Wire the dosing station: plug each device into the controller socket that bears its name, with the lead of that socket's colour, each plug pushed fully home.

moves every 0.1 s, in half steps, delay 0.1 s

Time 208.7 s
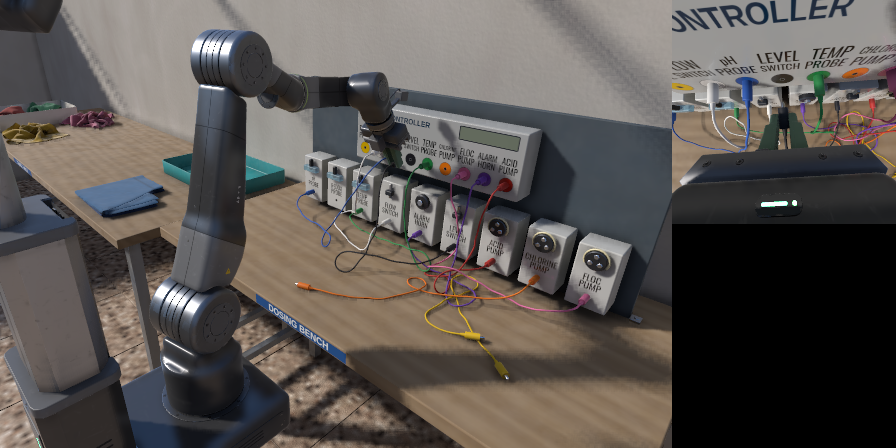C525 R540589534537585538571500430013e456519445

R502500501
hold
hold
hold
R507498505
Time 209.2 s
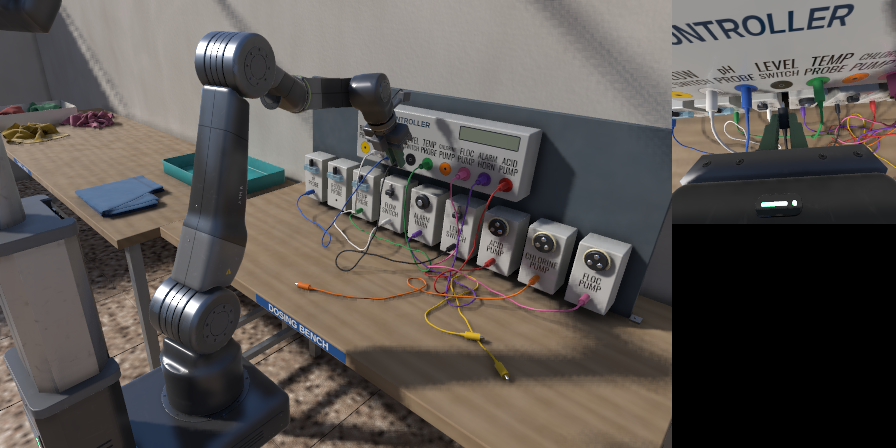C525 R540589534538584539571500430013e457519446

R514498513501500498500
R517498516
R515498515
R512498512
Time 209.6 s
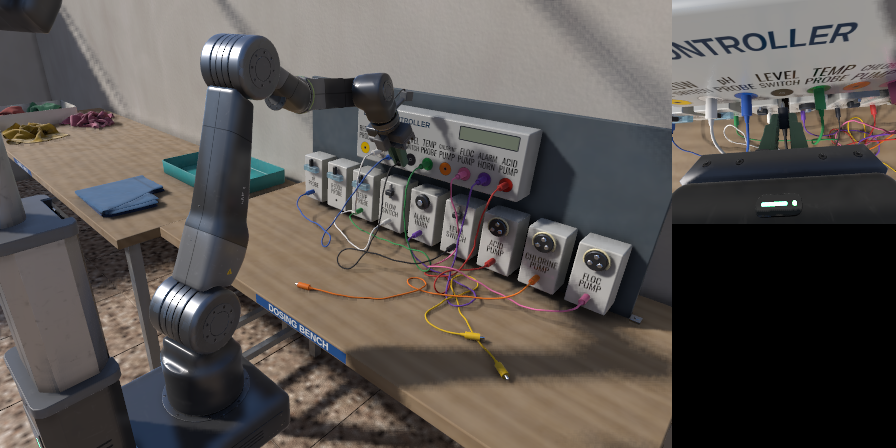C525 R543589537538584539571500430013e458520448

R511498511
R512498512
R513498514
R515498515
